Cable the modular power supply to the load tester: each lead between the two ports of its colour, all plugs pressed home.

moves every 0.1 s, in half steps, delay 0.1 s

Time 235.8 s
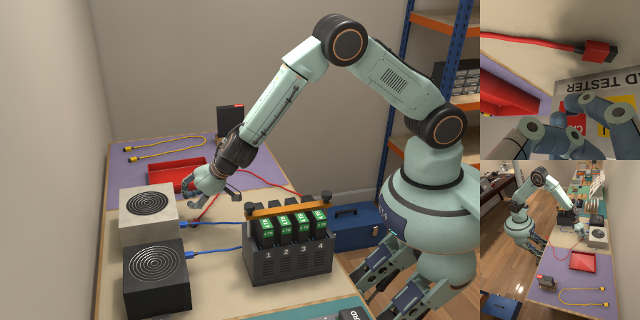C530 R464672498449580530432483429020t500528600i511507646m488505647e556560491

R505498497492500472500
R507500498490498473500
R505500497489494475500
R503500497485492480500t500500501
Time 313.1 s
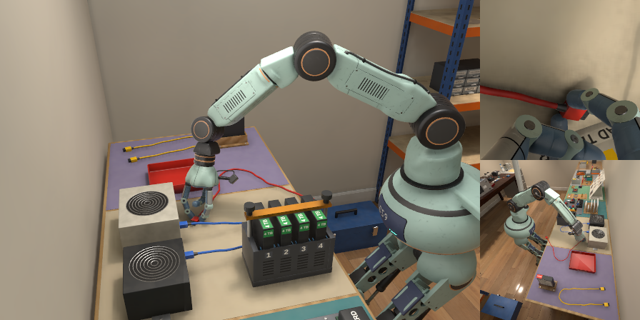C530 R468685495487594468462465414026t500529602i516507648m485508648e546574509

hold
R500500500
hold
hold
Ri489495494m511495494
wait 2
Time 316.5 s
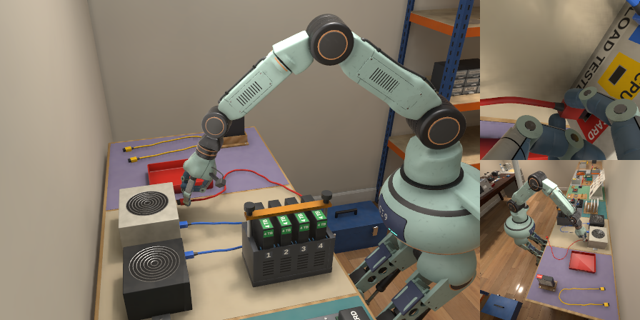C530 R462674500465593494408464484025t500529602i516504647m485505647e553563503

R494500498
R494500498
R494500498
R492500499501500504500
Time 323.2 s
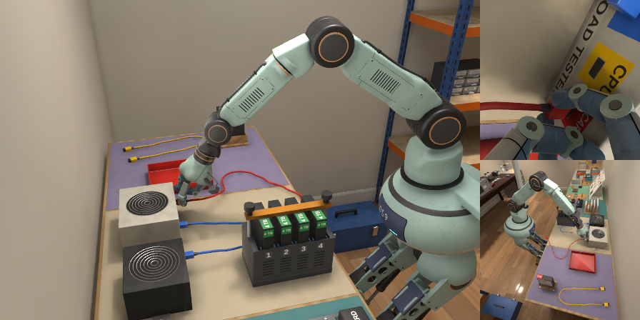C530 R457674497455589498412455488025t500528602i513492640m483492641e553564501

R489504501499494504500
R487502502501494504500
R487502502501494504500
R487504500
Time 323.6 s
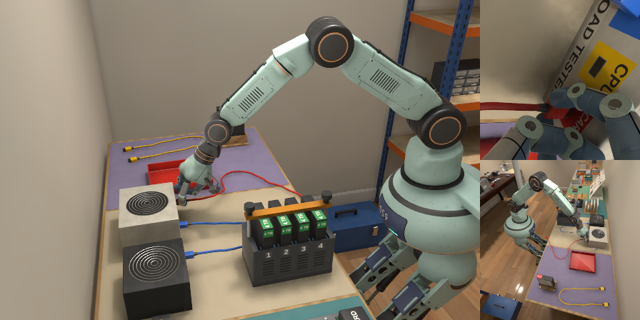C530 R456674498453588496413453485026t500528602i513490639m483491640e552564501

hold
hold
hold
R489502496499500502500
R486502497498500506500
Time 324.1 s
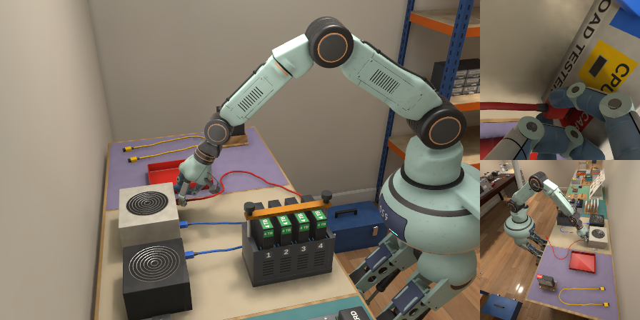C530 R456674498452588495413452485026t500528602i513490638m483491640e552564501

R486502497
R484502497500500506500
hold
hold
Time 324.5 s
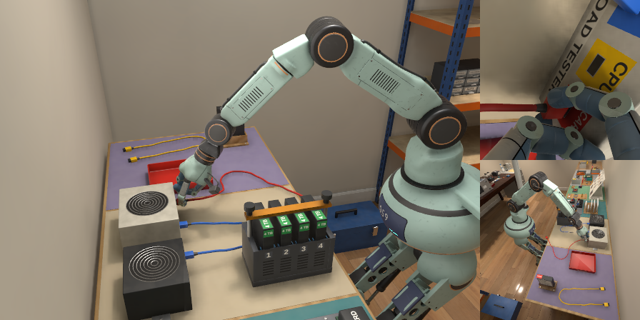C530 R455674498449586495415449485026t500528602i513489638m484492641e552564501

hold
hold
Rt500499499
R496500499t500497495
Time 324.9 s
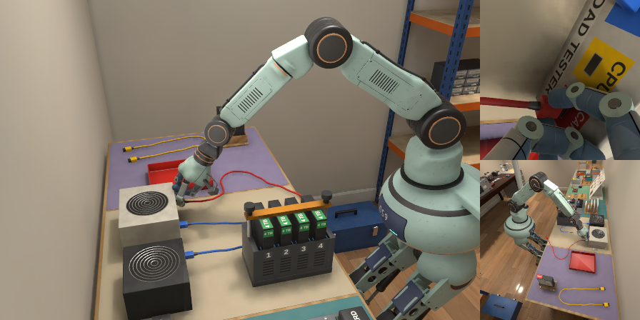C530 R454674498449586495415449485026t500528601i513489638m483493641e552564501

R498500499t500496497
R503498499t500499498
R504498499t500502502
R504498499
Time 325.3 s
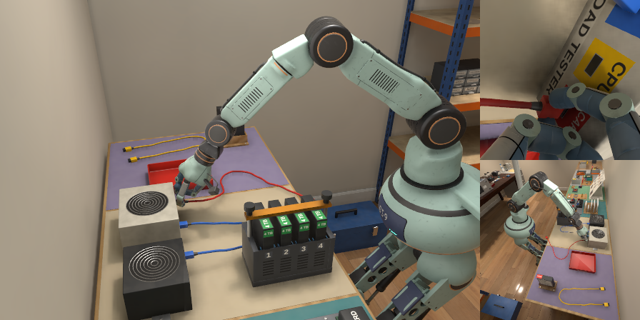C530 R455674498449586495415449485023t500526598i513491639m483495642e553564501

hold
hold
hold
R502498501
R506498502
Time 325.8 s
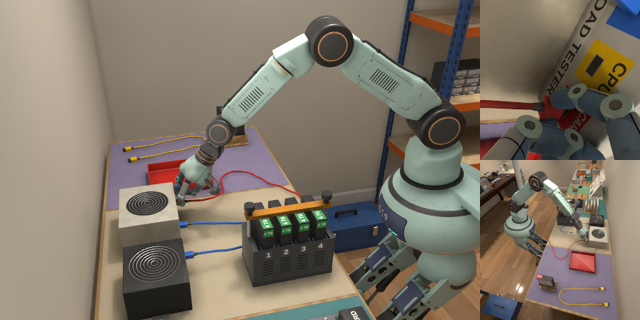C530 R455674498449586495415449485024t500528600i512492639m483496642e553563501

hold
hold
hold
Ri482500491m518499492
hold
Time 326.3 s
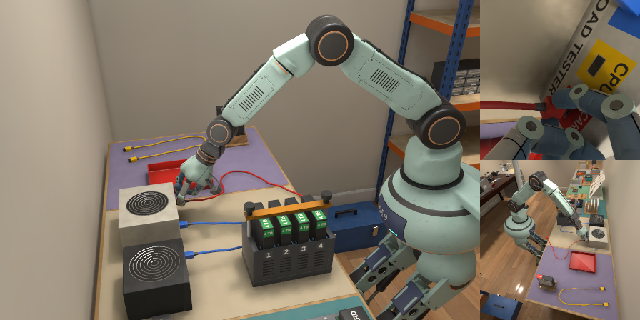C530 R456674498449586495415449485023t500528600i513493640m483497643e553563502

Rt500500501
hold
Rt500501502m519498491
hold
hold
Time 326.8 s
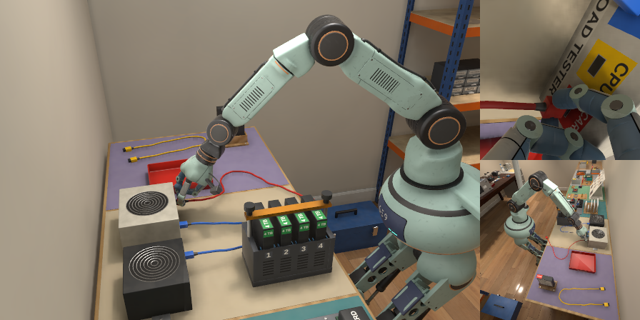C530 R456674498449586495415449485024t500528602i513494640m483498643e553563502

hold
R502498501
hold
hold
Rt500499499i499500500m510506502
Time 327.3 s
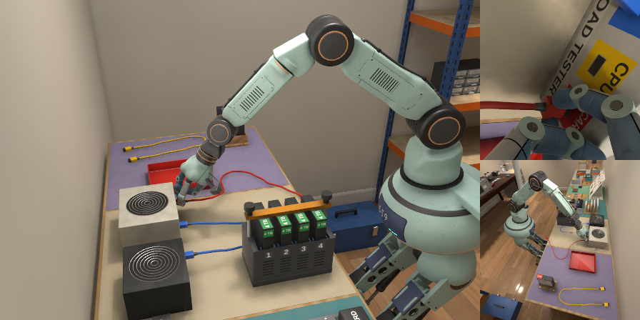C530 R456674498449586495415449485024t500529602i513494640m483498644e553563502

hold
Rm510506501
Rt500500501
Ri496499497m509504499
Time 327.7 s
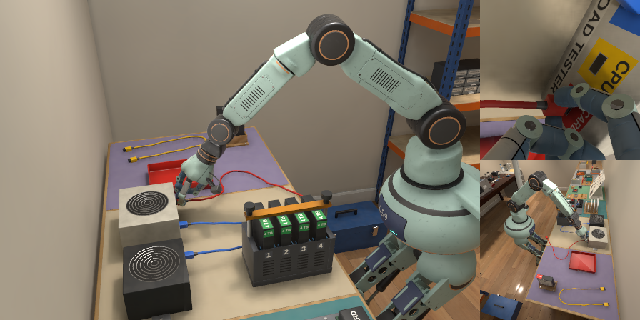C530 R456674498449586495415449485024t500528601i515494641m484502648e553563502

Ri494499496m509505499
hold
hold
hold
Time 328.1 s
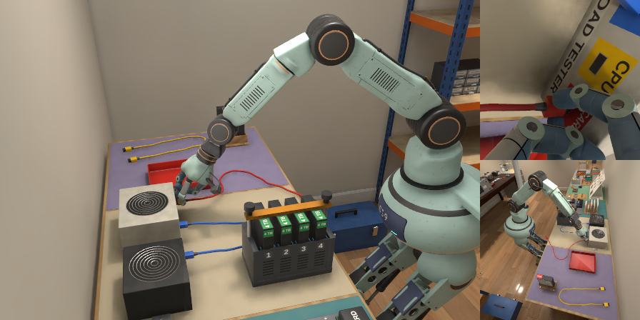C530 R456674498449586495415449485024t500528602i513493639m484504649e553563502

hold
R502500494
R504500493
hold
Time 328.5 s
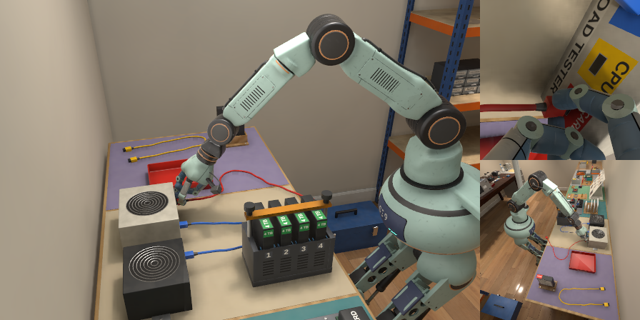C530 R457674498449586495415449485024t500528602i512494639m483505649e554562502

hold
hold
R501500498
R502500501
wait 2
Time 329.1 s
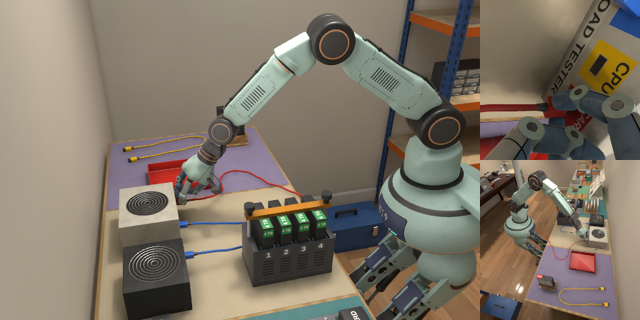C530 R457674498449586495415449485024t500528602i512494639m483506650e554562502

Rt500500498i506503503m501500500
Ri510505505m500499500
Rt500500499i514507506m501500500
Rt500500501i506503503m501500500
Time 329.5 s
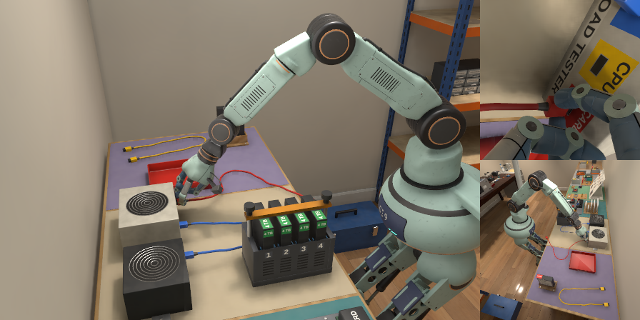C530 R457674498449586495415449485028t500528600i518497642m482506650e554562502

Rt500500502i498499499
Ri494497498
hold
Ri497498498
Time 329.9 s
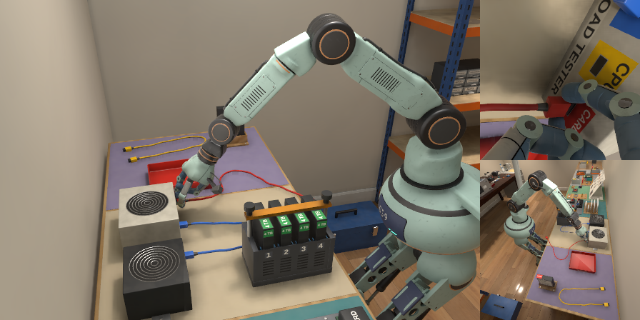C530 R457674498449586495415449485029t500528602i519497643m481506650e554562502

Ri498499499
hold
hold
R499500502
hold
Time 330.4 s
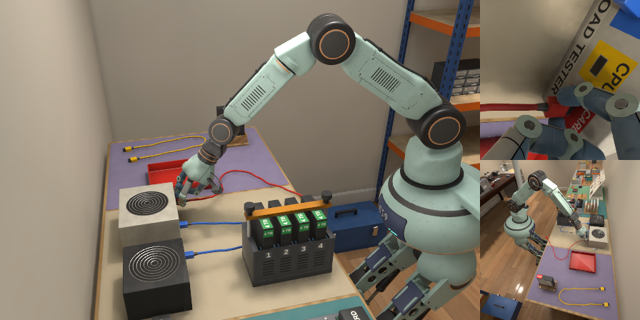C530 R457674498449586495415449485027t500528602i517496642m481506650e554562502

hold
hold
hold
R501500498
R499500496
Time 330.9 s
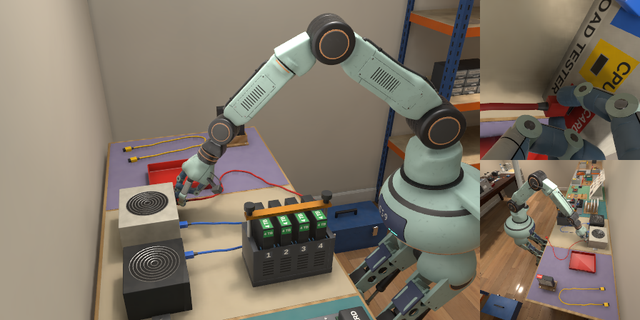C530 R457674498449586495415449485027t500528602i517496642m482506650e554562502

R500500494
hold
hold
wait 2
R500500500
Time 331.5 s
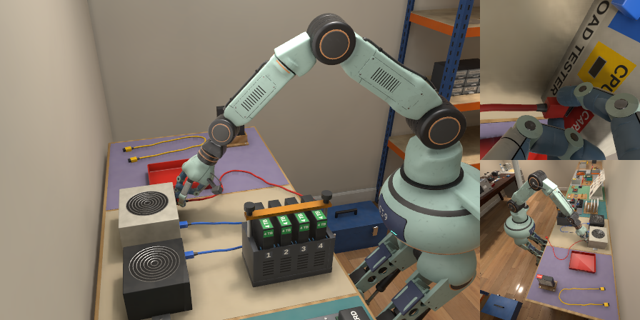C530 R457674498449586495415449485028t500528602i517496642m480506651e554562501

R501500503
hold
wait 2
R502500501
R504500501
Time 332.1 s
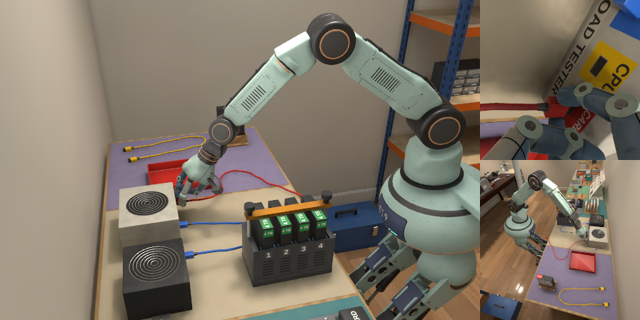C530 R457674498449586495415449485028t500528602i517496642m481507651e554562502

R506500502
R506500502i499501500
R504500501i496505503
Ri493506502
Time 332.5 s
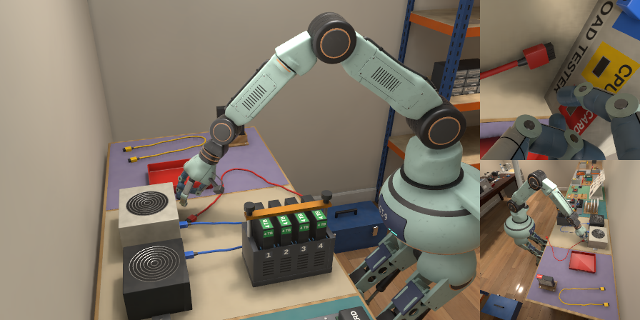C530 R458674498449586495415449485026t500528602i516497642m483506650e554561502

Ri492505502
Ri495504502
R504498501i497502502
R520496504500498500500i499502502
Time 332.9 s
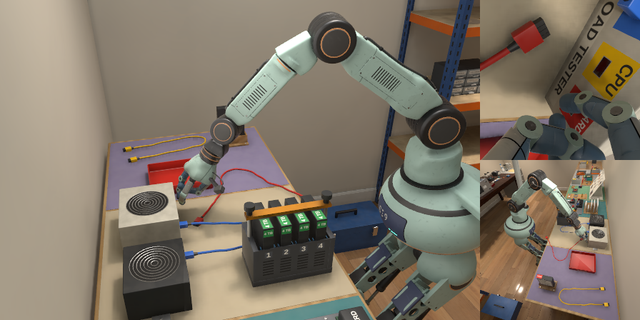C530 R458674498449586495415449485021t500528602i509504645m483506650e554561502

R535494510503492499500i500501501
R532494511505478497500
R520496511509462497500t500499497
R511496510514448496500t500499498
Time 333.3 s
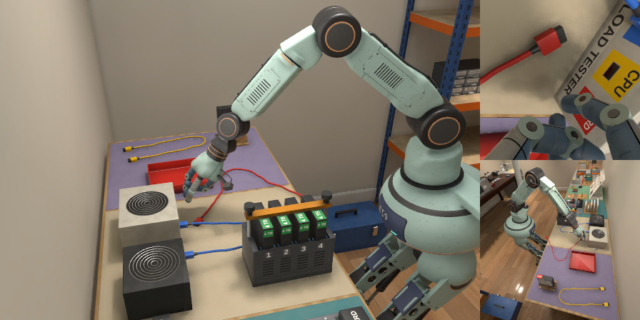C530 R464672500450586491418450474021t500528602i509505646m483506650e557558504

R512494508516436495500t500499497
R514494509518432497500t500500499
R514494509519428500500
R513492511520428504500t500500501
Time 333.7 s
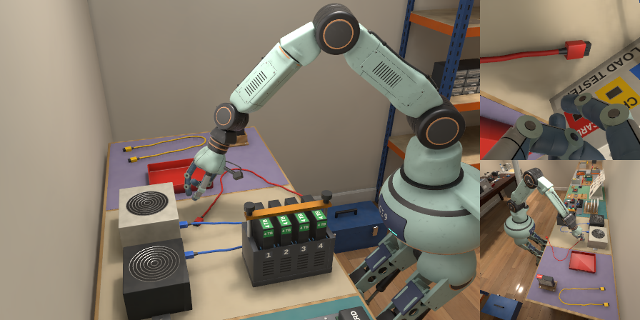C530 R467671502459589480439457433021t500527599i509505646m483506650e557558508

R515494511519428506500t500500502
R515494511516430508500t500501502
R516494509516430509500t500501502
R518492510515430513500
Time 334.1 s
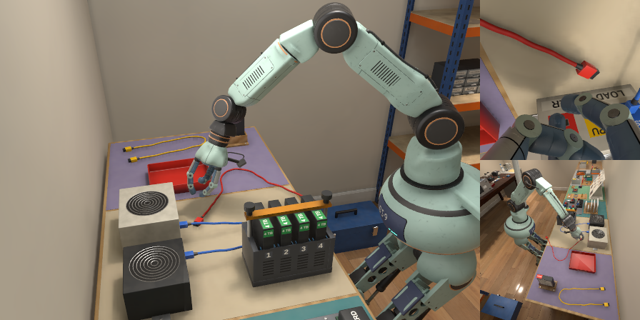C530 R471669504467590472486466407021t500528601i509505646m483506650e557558511

R519494513512432515500t500499498
R517494512508440513500t500499498
R515496511507450511500
R514496509504462508500
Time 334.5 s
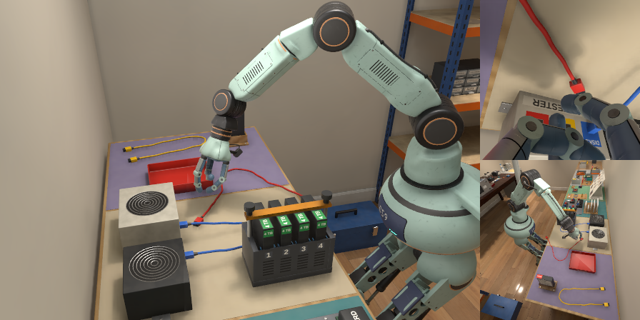C530 R475668506473589464534474409021t500528600i509505646m483506650e558557514

R512496508503474505500
R508496507t500500501
hold
R500500500500500500500t500501502
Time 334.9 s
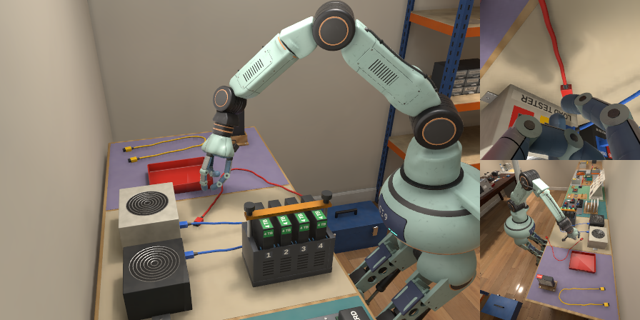C530 R477667507475589462549477416021t500528600i509505646m483506650e558557515

Rt500501502
Rt500497510i505503499m497505499
Rt500491518i505503500
Rt500491518i505503500m489509503
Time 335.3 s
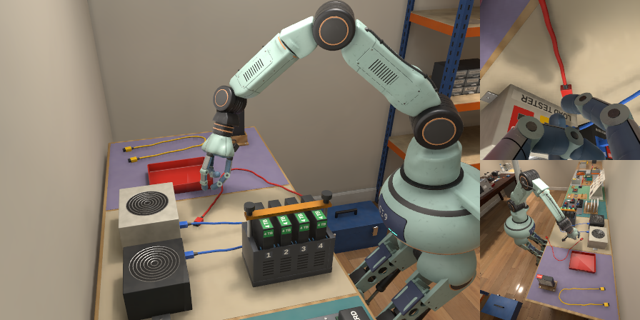C530 R477667507475589462549477416023t500527607i510506646m482508650e558557515

Rt500491512i506503500m489508503
Rt500491509i506503500m488507503
Rt500491508i506504501m488507502
Rt500490508i505504501m488507501
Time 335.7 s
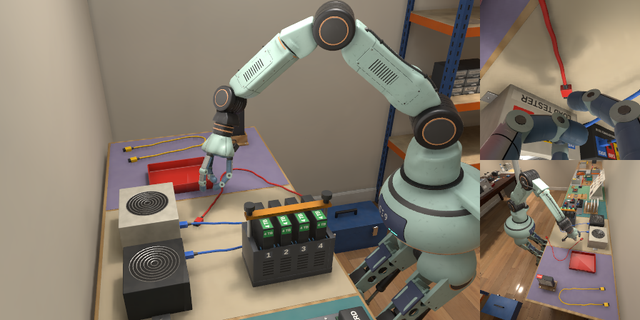C530 R477667507475589462549477416029t500515624i517509646m471517652e558557515

Rt500490508m488507501
Rt500490506i502501500m488507500
Rt500493502m488507499
Rt500493502m488507499
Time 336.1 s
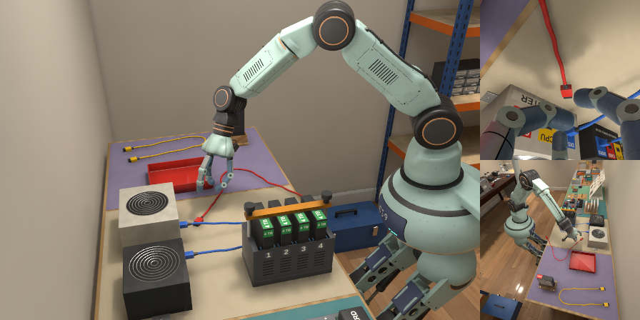C530 R477667507475589462549477416035t500503633i521512647m456525654e558557515

Rt500493502m488507498
Rt500493501m488507497
Rt500493501m496503497
Rt500493501m488507496
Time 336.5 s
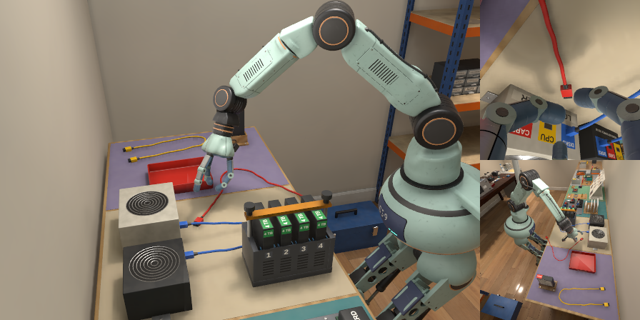C530 R477667507475589462549477416047t500495634i521512647m443533651e558557515

Rt500491502m488507496
Rt500489507m488507496
Rt500491508m488507495
Rt500493507m488507494
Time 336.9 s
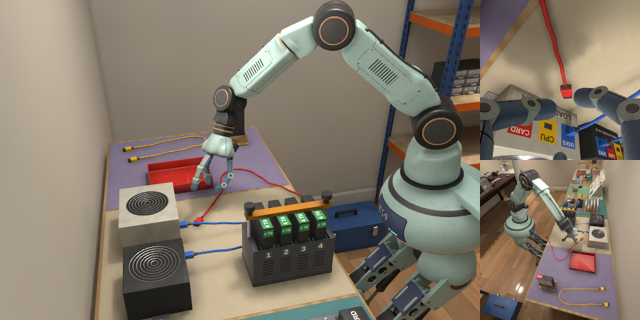C530 R477667507475589462549477416064t500484639i521512647m431540647e558557515

Rt500493506m489506494
Rm489506493
Rm489506492
Rm489506492
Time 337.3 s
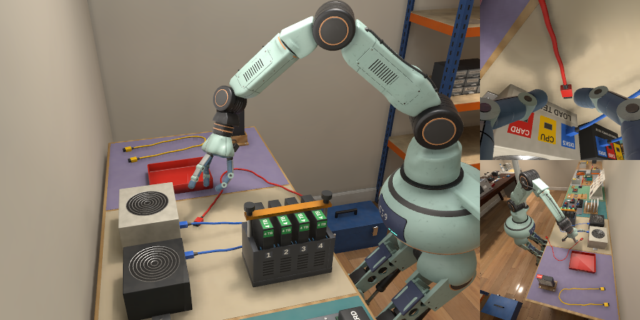C530 R477667507475589462549477416079t500476647i521512647m418547640e558557515

Rm490506491
Rm491506491
Rm493504493
Rm506497505
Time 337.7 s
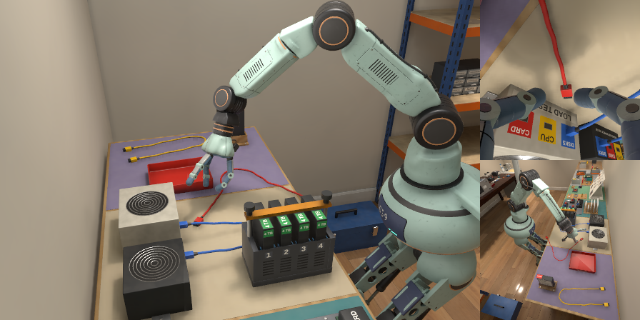C530 R477667507475589462549477416089t500475647i521512647m406554630e558557515

Rm510494509
hold
Rm511494508
Rm511494507
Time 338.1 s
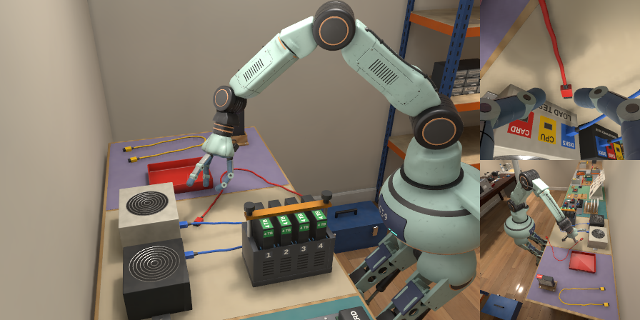C530 R477667507475589462549477416083t500475647i521512647m414550637e558557515

Rm511493507
Rm511493506
Rm511493506
Rm512493505
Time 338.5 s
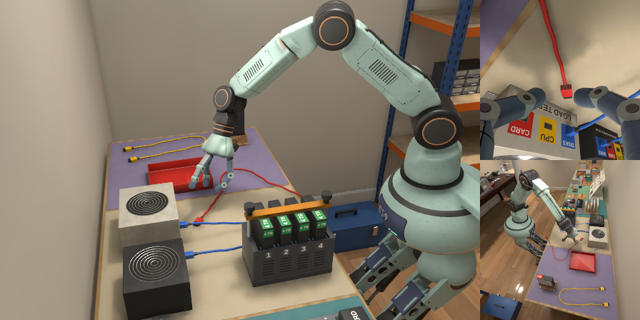C530 R477667507475589462549477416073t500475647i521512647m427542645e558557515

Rm512493504
Rm512493504
Rm512493503
Rm511494502
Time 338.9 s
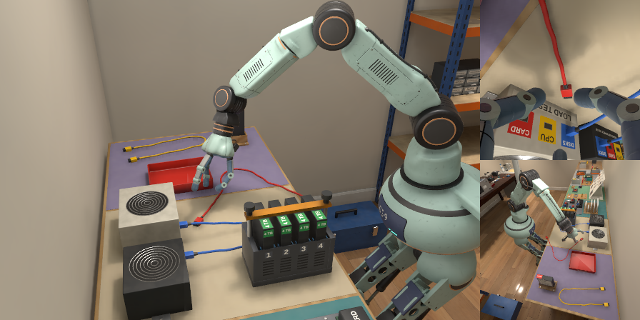C530 R477667507475589462549477416062t500475647i521512647m440534650e558557515

Rm496503497
Rm506497500
Rm507496500
Rm510494501
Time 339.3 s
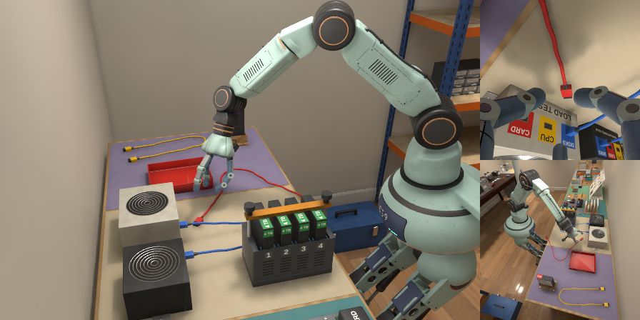C530 R477667507475589462549477416058t500475647i521512647m446532650e558557515

Rm508495500
Rm505497499
Rm505497499
Rm504497499
Rm504497499
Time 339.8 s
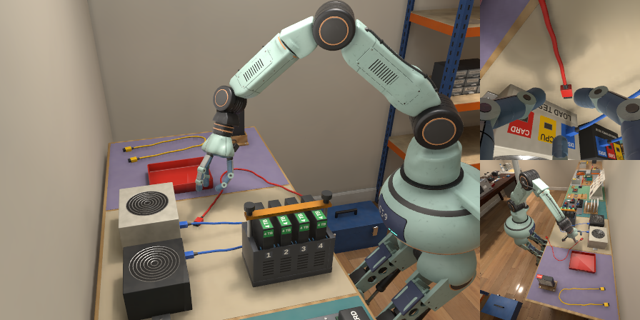C530 R477667507475589462549477416048t500475647i521512647m459523650e558557515

Rm504498499
Rm504498499
Rm504498498
hold
R499502496500498500500m503498498
R491512478500494500500m502499499
R479522457500492500500
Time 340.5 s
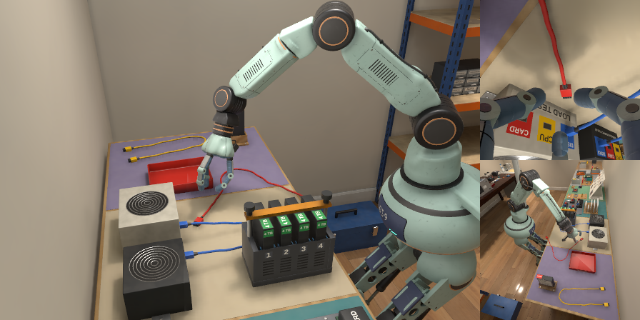C530 R476668505476589461550477417043t500475647i521512647m465520647e557558514

R471530442500488500500
R470534437499486502500
R473538447499486502500
R480542460500488500500
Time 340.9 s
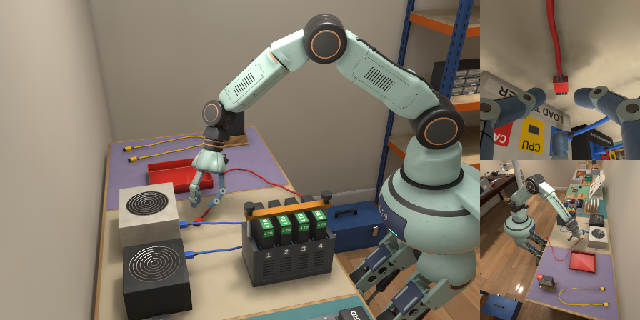C530 R470676493480589459558477422043t500475647i521512647m465520647e551566510

R488540473500492500500
R494532485499494502500
R499518496
hold
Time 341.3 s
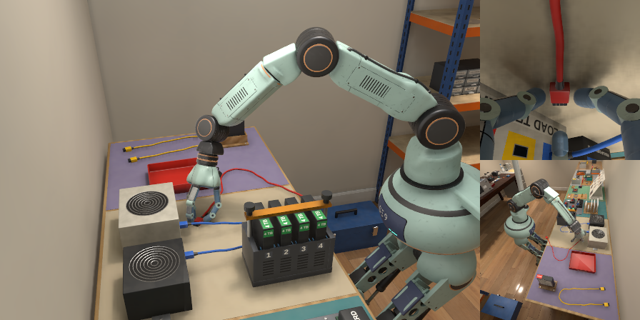C530 R469682489482589458562477425043t500475647i521512647m465520647e547572509

hold
hold
R500502500
R499504502
R501506503
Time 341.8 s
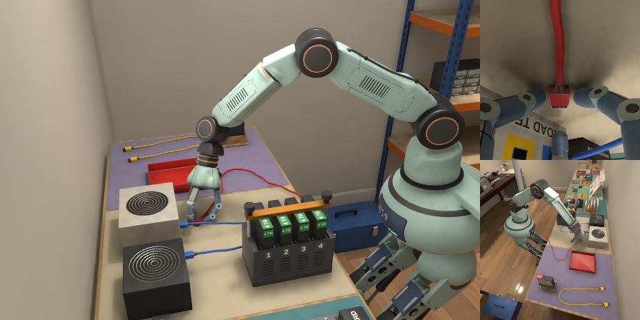C530 R469683489482589458562477425043t500475647i521512647m465520647e547572509

R501504503
hold
Rt500499499
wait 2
R500504500i501501500
Rt500499501i502501501
R500504500t500499502i503501501
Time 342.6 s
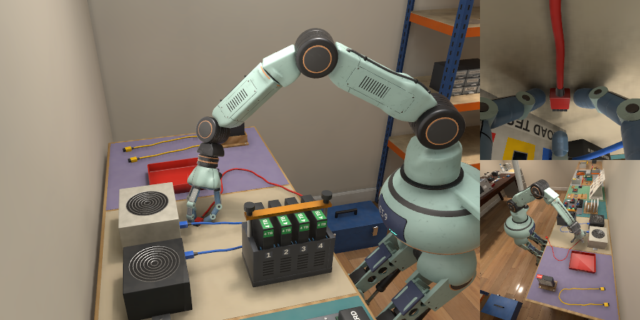C530 R469683490481589458562478425043t500476646i520512646m465520647e547573509

Rt500498503i504501502
hold
Rt500496503i505500501
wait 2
R501506498
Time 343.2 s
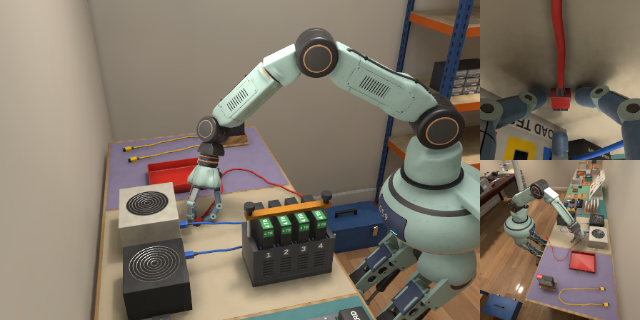C530 R469683490481589458562478425044t500476648i523513647m465520647e547572509

hold
hold
Rt500512498i495498501
Rt500513497
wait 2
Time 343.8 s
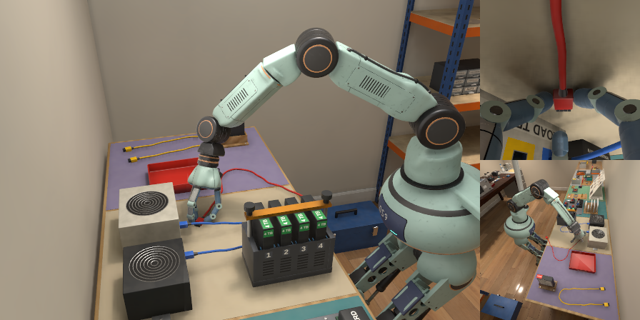C530 R469683490482589458562478425035t500486646i519512648m465520647e547572509

Rt500504499
Rt500506498
Rt500507498i500497500
Rt500507498
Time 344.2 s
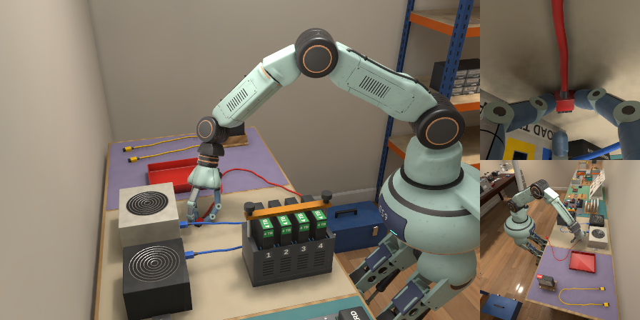C530 R469683490482589458562477425034t500488646i519513648m465520647e547572509

R499504497t500507498
Rt500507498
Rt500507498i499496500
hold
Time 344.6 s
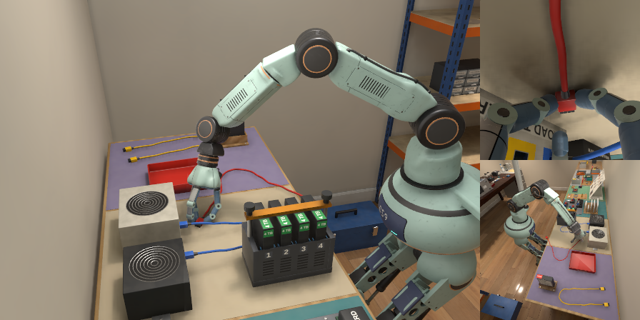C530 R469683490482589458562478425033t500490647i519514648m465520647e547572509

R501502498
R502490501500504500500
R504478506500510500500
R511476518500520500500i495494498
